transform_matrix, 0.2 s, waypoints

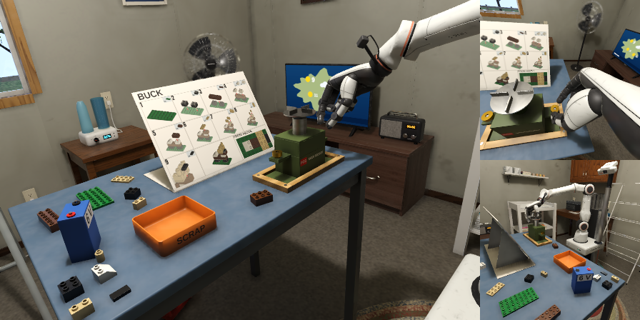R 586 -117 129, 21 45 -87, 91 -42 1, 13, tips 22 42 176, 22 91 177, 9 62 104, -14 57 93, -30 56 84. Base. Camera 57 679 398, 71 -60 -37, -67 -74 -9
matrix: 0.359 0.909 0.213 0.586 0.789 -0.417 0.451 -0.117 0.499 0.006 -0.867 0.129; gripper: 0.013; thumb: 0.022 0.042 0.176; index: 0.022 0.091 0.177; middle: 0.009 0.062 0.104; ring: -0.014 0.057 0.093; little: -0.030 0.056 0.084
base: 0.000 0.000 0.000

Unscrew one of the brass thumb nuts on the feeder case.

matrix: 0.356 0.910 0.213 0.586 0.793 -0.415 0.447 -0.118 0.495 0.010 -0.869 0.128; gripper: 0.023; thumb: 0.022 0.035 0.177; index: 0.021 0.097 0.178; middle: 0.009 0.062 0.105; ring: -0.014 0.057 0.094; little: -0.029 0.056 0.084
